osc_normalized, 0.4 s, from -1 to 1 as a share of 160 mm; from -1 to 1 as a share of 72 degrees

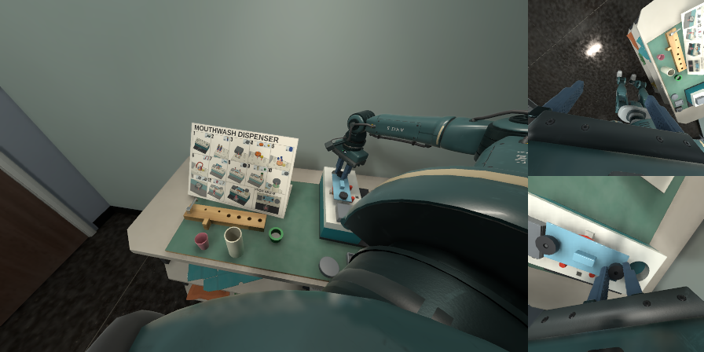R 346 -585 173, 0 0 -100, 98 -20 0, 25. L 392 278 620, 0 0 -100, 0 -100 0, 110. Base. Head -35 42. Camera 98 -48 619, 61 -43 -67, -57 -82 0

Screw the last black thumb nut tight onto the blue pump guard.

[0.002, 0.000, -0.001, -0.001, 0.000, -0.661, 1.00, 0.000, 0.000, 0.000, 0.000, 0.000, 0.000, -1.00, 0.000, 0.000, 0.000, 0.000, 0.000]
